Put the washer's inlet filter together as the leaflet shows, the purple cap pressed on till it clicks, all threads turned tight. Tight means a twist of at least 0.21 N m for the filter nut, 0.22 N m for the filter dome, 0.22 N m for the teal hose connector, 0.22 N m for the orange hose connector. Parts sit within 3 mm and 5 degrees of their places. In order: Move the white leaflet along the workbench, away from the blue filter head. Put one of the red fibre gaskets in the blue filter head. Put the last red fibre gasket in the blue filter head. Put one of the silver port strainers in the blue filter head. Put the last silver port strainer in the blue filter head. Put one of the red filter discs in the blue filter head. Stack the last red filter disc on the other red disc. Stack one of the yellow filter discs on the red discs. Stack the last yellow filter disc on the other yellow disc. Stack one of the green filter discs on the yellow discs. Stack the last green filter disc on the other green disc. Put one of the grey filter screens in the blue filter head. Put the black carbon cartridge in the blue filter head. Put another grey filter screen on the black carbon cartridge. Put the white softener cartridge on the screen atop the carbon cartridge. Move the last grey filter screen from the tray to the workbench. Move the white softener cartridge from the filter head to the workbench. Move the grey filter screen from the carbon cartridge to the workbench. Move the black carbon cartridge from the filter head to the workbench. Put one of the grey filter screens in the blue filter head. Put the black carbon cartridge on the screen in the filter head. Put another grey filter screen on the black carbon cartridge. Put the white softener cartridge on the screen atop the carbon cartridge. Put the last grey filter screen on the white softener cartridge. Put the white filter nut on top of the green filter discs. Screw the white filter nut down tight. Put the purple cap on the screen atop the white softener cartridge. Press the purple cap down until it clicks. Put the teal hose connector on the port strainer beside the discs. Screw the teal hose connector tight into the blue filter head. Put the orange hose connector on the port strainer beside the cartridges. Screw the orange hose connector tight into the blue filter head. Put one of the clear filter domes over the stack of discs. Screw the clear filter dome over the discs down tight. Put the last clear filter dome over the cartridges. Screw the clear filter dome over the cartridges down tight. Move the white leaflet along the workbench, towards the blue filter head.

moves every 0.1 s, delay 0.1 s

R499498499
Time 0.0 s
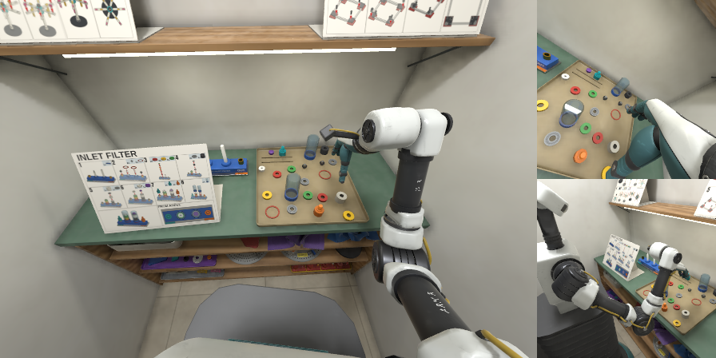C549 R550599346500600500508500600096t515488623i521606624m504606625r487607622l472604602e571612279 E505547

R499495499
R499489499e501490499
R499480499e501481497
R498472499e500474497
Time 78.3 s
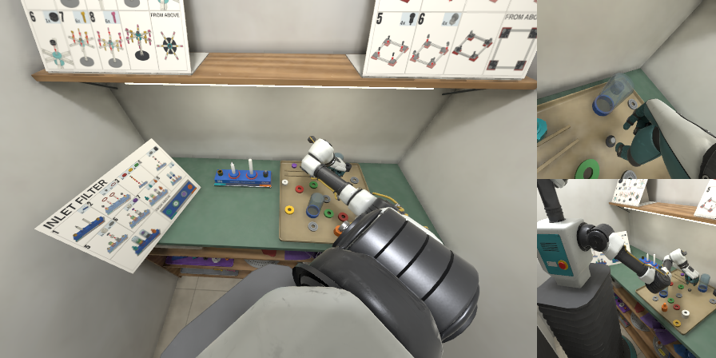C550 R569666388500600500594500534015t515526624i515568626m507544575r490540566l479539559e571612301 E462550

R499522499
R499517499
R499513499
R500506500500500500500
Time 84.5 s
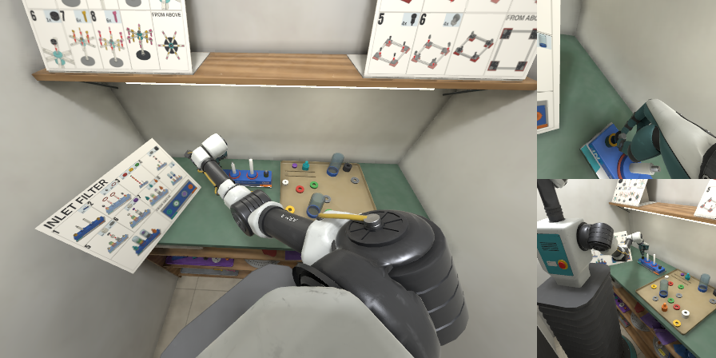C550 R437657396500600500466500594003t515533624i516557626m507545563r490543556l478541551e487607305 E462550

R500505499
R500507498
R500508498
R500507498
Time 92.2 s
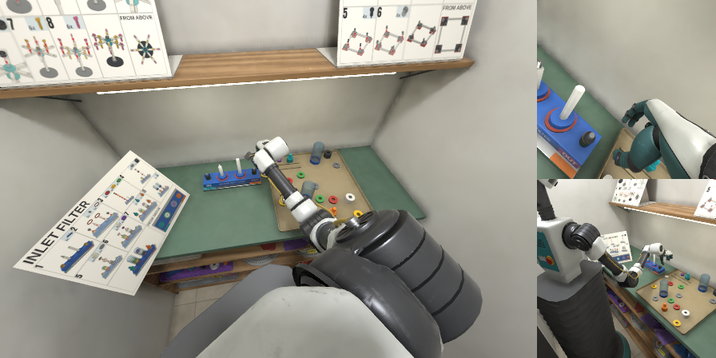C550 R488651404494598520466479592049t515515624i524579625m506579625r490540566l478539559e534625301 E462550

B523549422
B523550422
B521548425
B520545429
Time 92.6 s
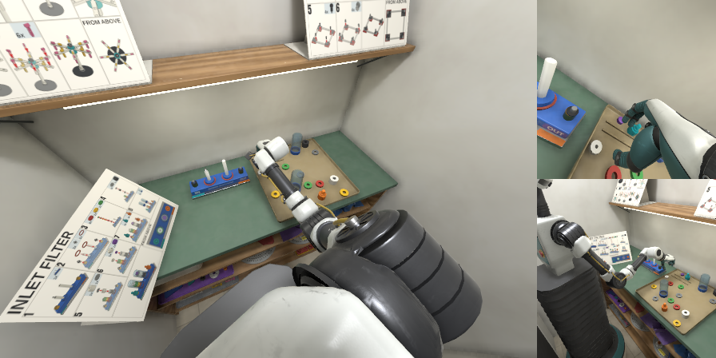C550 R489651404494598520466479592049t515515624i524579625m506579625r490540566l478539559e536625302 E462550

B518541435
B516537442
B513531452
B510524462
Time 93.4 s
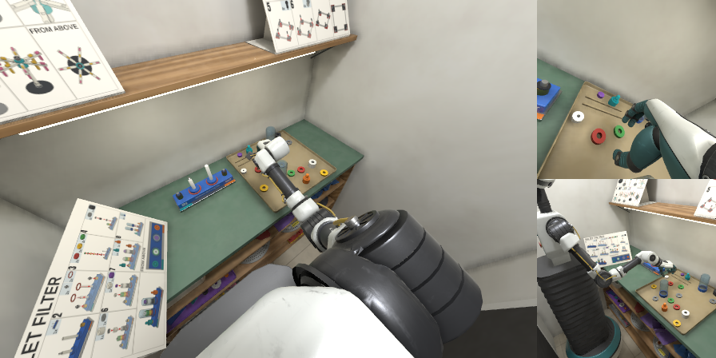C550 R490651404494598520466479592049t515515624i524579625m506579625r490540566l478539559e537625302 E462550

hold
hold
hold
hold
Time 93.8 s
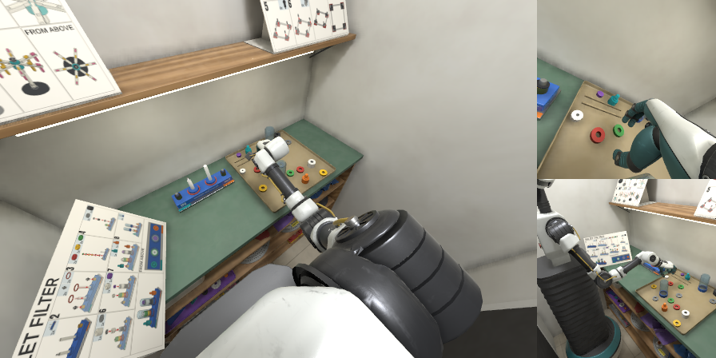C550 R489651404494598520466479592049t515515624i524579625m506579625r490540566l478539559e535625301 E462550

hold
hold
R501496499
R504484499499500500500
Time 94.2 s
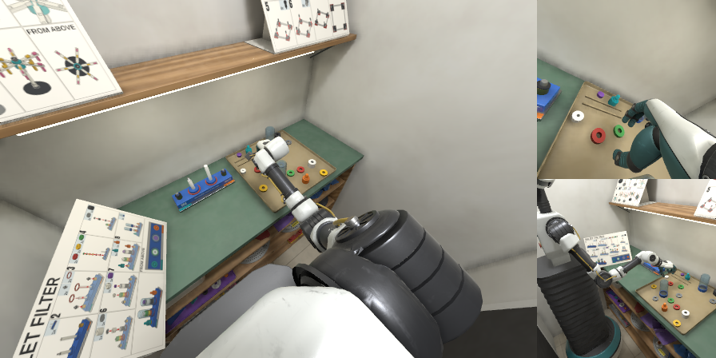C550 R489651404494598520466479592049t515515624i524579625m506579625r490540566l478539559e535625301 E462550

R511472501497500499500
R525468504496500499500
R539474506495500499500
R549486506495499498500
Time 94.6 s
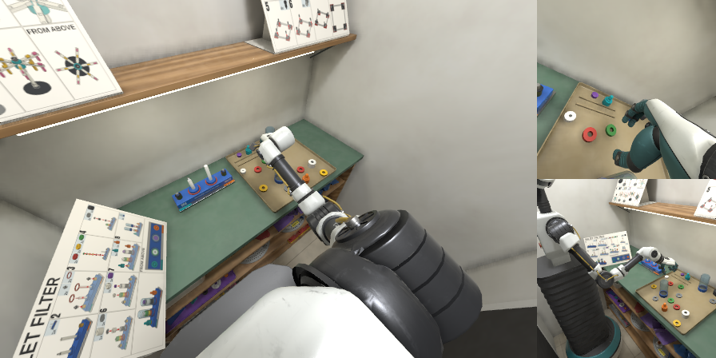C550 R498642405496599516466484593049t515515624i524579625m506579625r490540566l478539559e545620307 E462550

R553496507495499498500
R553506507495500499500
R551512507495500499500
R549518506495500499500
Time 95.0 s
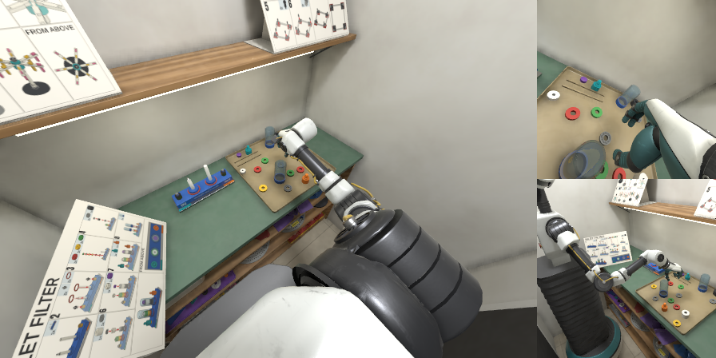C550 R516642408497600510465490593049t515515624i524579625m506579625r490540566l478539559e559613310 E462550

R546524506496500499500
R541531506496500499500
R535536505496500499500
R524537503496500499500
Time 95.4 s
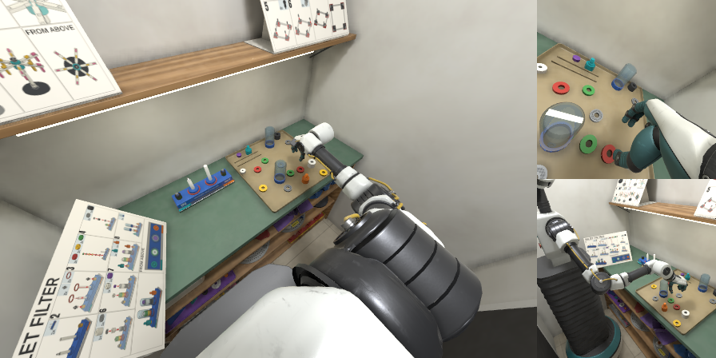C550 R533653411499600503465496593049t515515624i524579625m506579625r490540566l478539559e569606310 E462550

R513533501
R504520500499500499500
R502507499
R500500499
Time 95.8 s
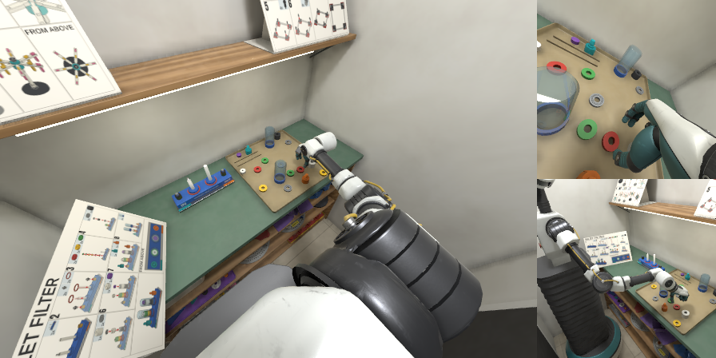C550 R539665412499600500465500594049t515515624i524579625m506579625r490540566l478539559e565608311 E462550

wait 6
R499498499
hold
hold
hold
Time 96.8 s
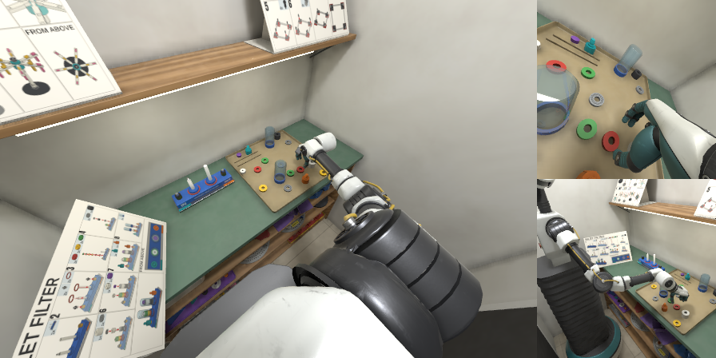C550 R539665412500600500465500594049t515515624i524579625m506579625r490540566l478539559e564608311 E462550

R499508499
R499519498
R498524498
R499522498
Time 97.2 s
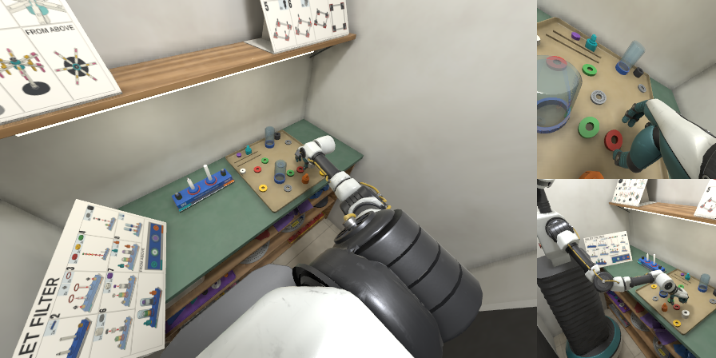C550 R539671412500600500465500594049t515515624i524579625m506579625r490540566l478539559e561611311 E462550

R499516499
R500512499
R500506499
hold
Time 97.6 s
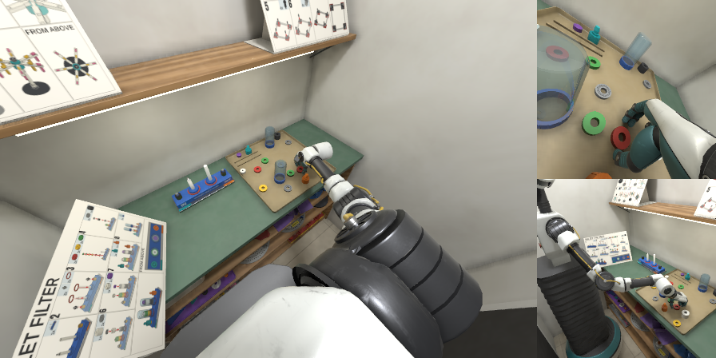C550 R539677412500600500465500594049t515515624i524579625m506579625r490540566l478539559e558612311 E462550

hold
hold
Rt500505500i500495500m500495500
hold
Ri500495500m500495500
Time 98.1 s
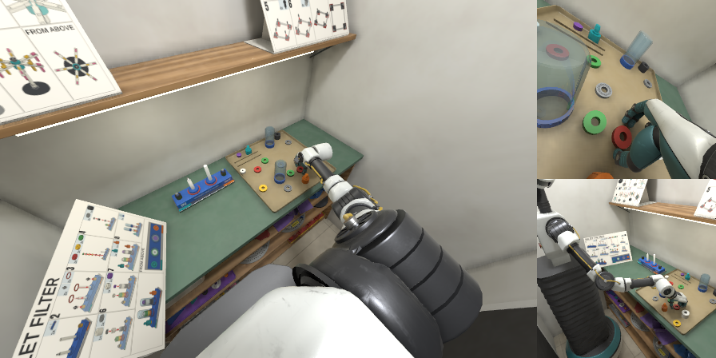C550 R539677412500600500465500594042t515518624i524575625m506575625r490540566l478539559e557612311 E462550

Rt500503500i500496500m500495500
Rt500503500i500496500m500495500
Ri500496500m500495500
Rt500499500i500496500m500495500
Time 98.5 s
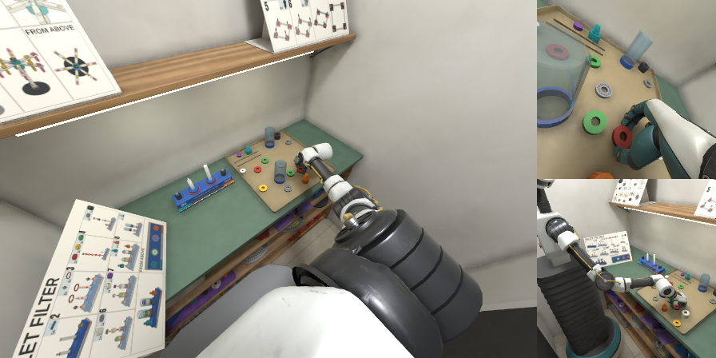C550 R539677412500600500465500594036t515520624i524572625m506571625r490540566l478539559e557612311 E462550

Rt500502500i499500500m500499500
Rt500507499i500499500m500499499r500500498l501500498
Rr500500497
R499493499i500498499m500497499l501500497
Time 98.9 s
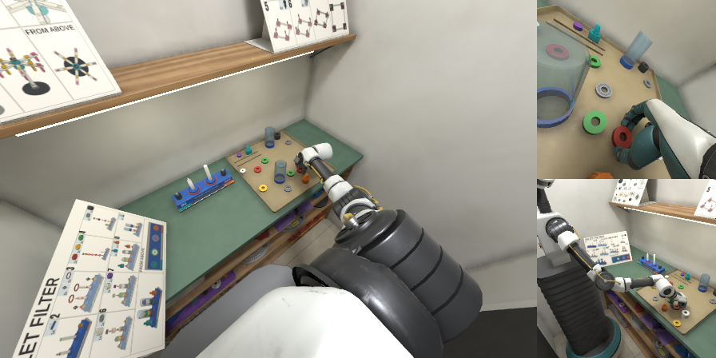C550 R539677412500600500465500594035t515521624i524571625m506570625r490540565l479539558e557612311 E462550

R499484498500499500500i500497499r500500497
R497472498500498499500r500500497l500500498
R494461498500496500500l500501498
R486453499500493500500
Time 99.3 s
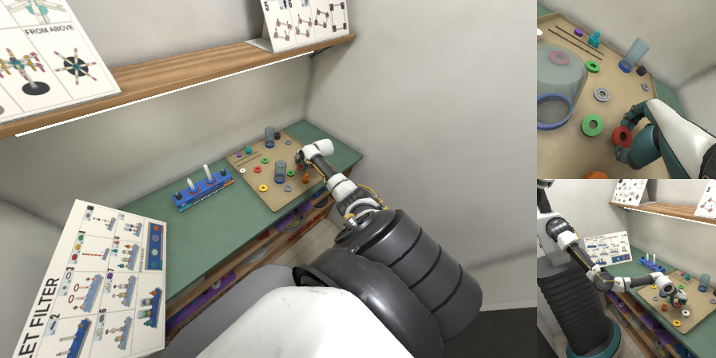C550 R538671412500600500463500593034t515521624i524570625m506570625r490540561l479539555e560611311 E462550

R476451499500491500500r500501498l500501499
R465453499500491500500
R457457499499491500500
R451464498499490500500
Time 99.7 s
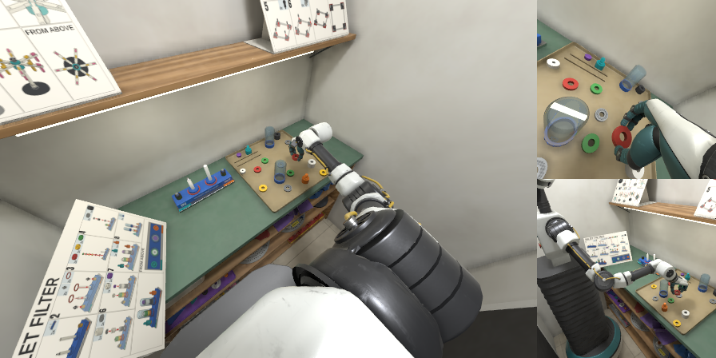C550 R526651412500600500452500588034t515521624i524570625m506570625r490541559l479541554e561607314 E462550

R447468498500490500500
R445473496500491500500
R445478495500491500500
R444481493500491500500
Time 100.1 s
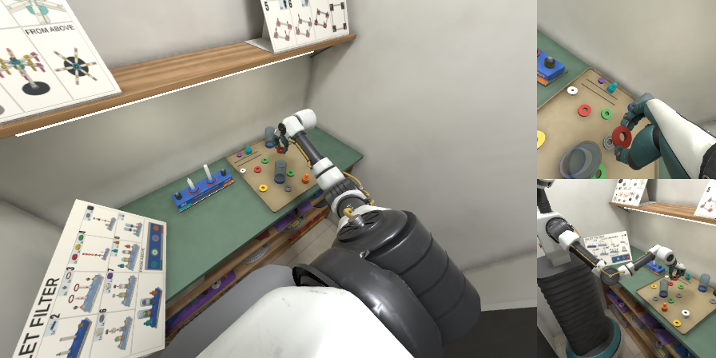C550 R505640410500600500441500581034t515521624i524570625m506570625r490541559l479541554e547609318 E462550

R442483491500491500500
R441485489500491500500
R441488487500491500500
R443490485500492500500
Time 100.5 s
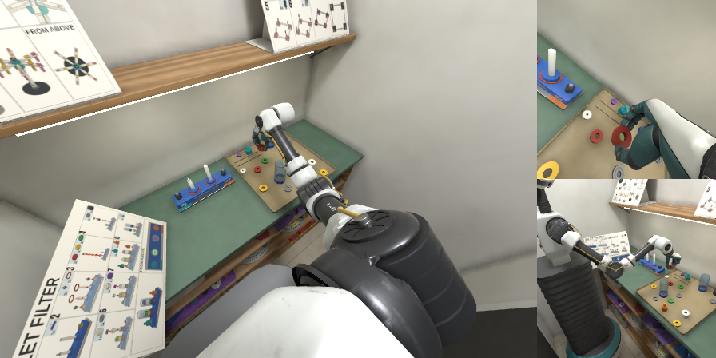C550 R485636407500600500432500574034t515521624i524570625m506570625r490541559l479541554e532611319 E462550

R444491483500492500500
R443493481500491501500
R444495479500491500500
R444496477500491500500
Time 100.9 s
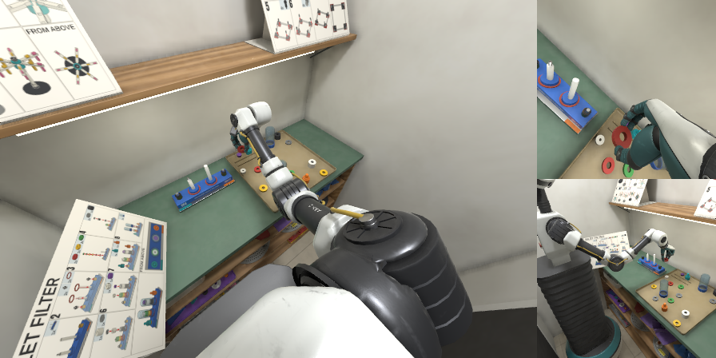C550 R463633401500600500424500565034t515521624i524570625m506570625r490541559l479541554e514610318 E462550

R445498476500491500500
R446499474501491500500
R447501472501491501500
R447502470500491501500
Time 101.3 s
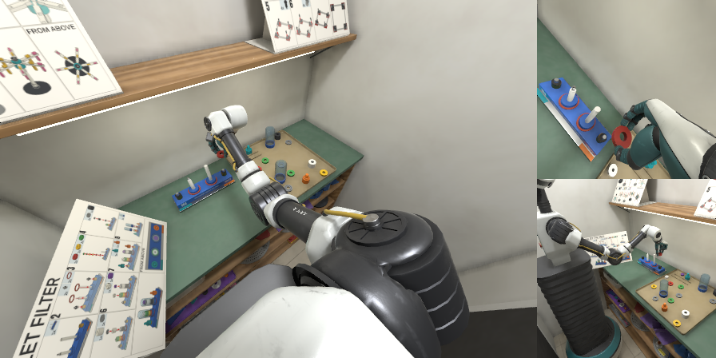C550 R442633391500600500417500555034t515521624i524570625m506570625r490541559l479541554e499608313 E462550

R449504470500491500500t501505500
R449506469500490500500
R450510468500489500500
R456512470500488500500
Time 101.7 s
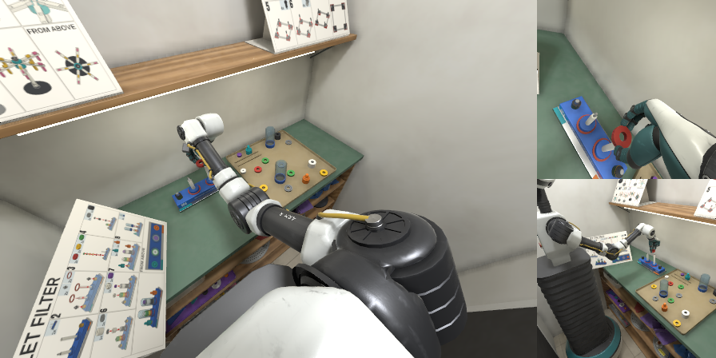C550 R422636380500600500410500544034t516521625i524570625m506570625r490541559l479541554e486606306 E462550

R464516474501486500500
R478514483501489501500
R489508491500494501500
hold
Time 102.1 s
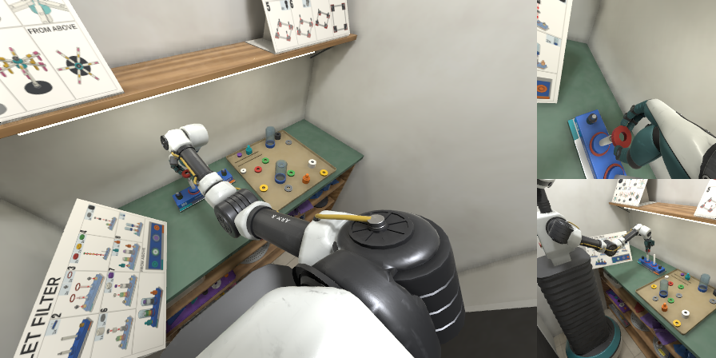C550 R410642372500600500404500529034t516521625i524570625m506570625r490541559l479541554e479602302 E462550

hold
hold
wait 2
R501499498
hold
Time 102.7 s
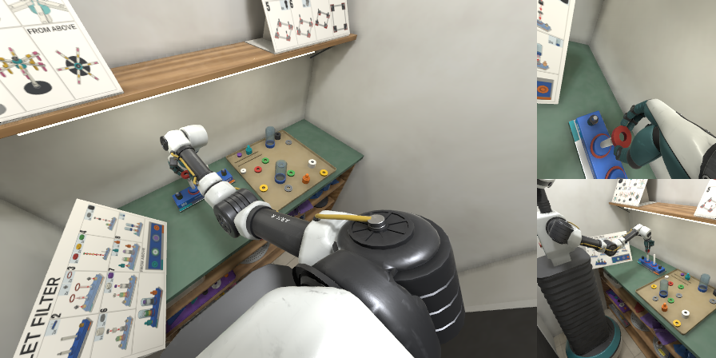C550 R409642371500600500404500529034t516521625i524570625m506570625r491541559l479541554e479602302 E462550

hold
hold
R500501498
R501503497
R501506497
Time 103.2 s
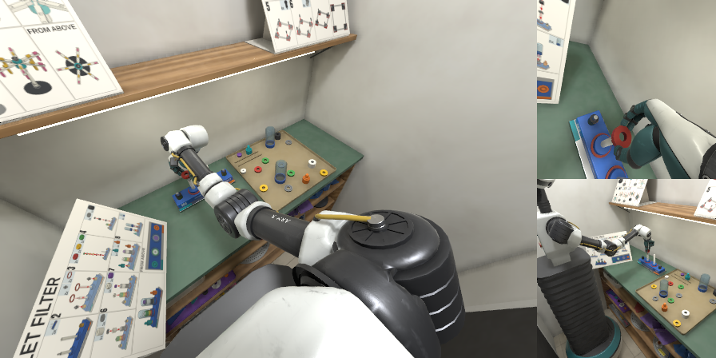C550 R410643371500600500404500529034t516521625i524570625m506570625r490541559l479541554e479602302 E462550

R500506498
R500509499
R500512499
R500518499t499506499i499498500
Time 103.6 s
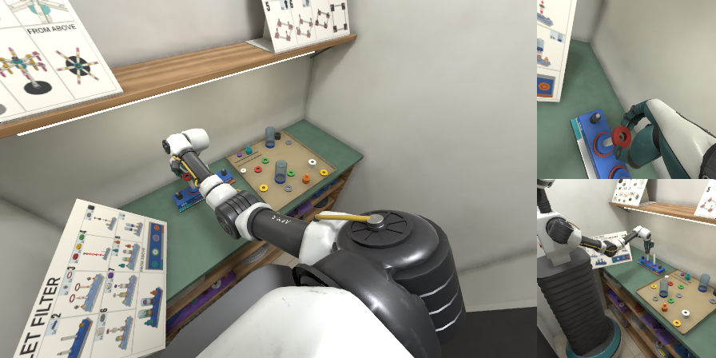C550 R410646371500600500404500529034t516521625i524570625m506570625r490541559l479541554e479603302 E462550

R500522498
R500525498
R500525498
R500521498
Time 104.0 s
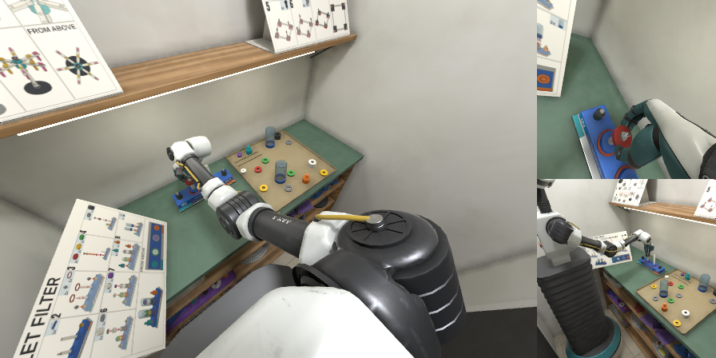C550 R410655371500600500404500529034t515521624i524571625m506570625r490541559l479541554e480604302 E462550

R501517499
R501513499
R500509499
R500504498
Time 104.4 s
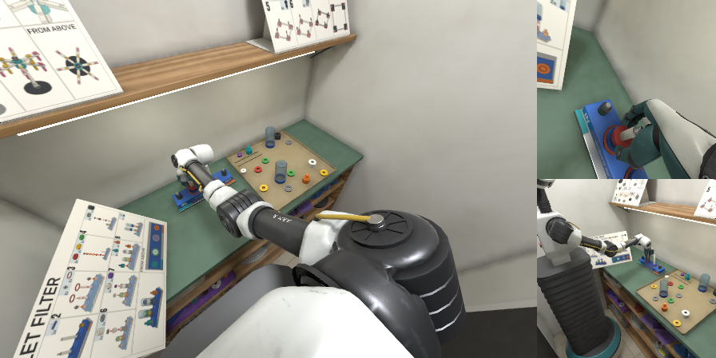C550 R410663371500600500404500529034t515522624i524571625m506570626r490541559l479541554e480603303 E462550

hold
hold
Rt501504499m500497499
Rt500501500i500499500m500499500
